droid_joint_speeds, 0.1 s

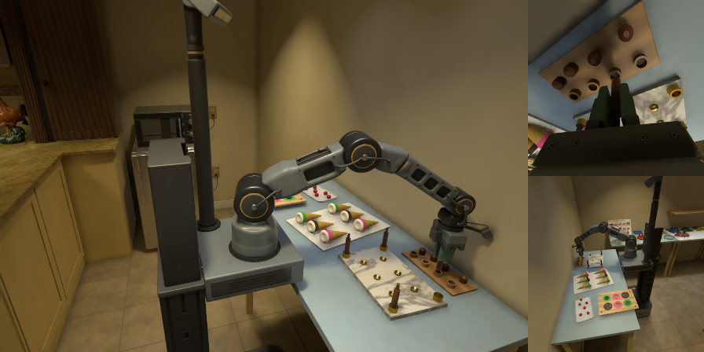R joints 17 57 65 0 57 2, 621 -174 946, 1 -1 -100, -33 -94 0, 15. Torso joints 580. Base. Camera -158 -756 1522, 29 88 -37, 95 -31 1

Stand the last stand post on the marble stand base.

[0.23, -0.31, 0.42, 0.00, -0.12, -0.08, 1.00, 0.000, 0.000, 0.000, 0.00]
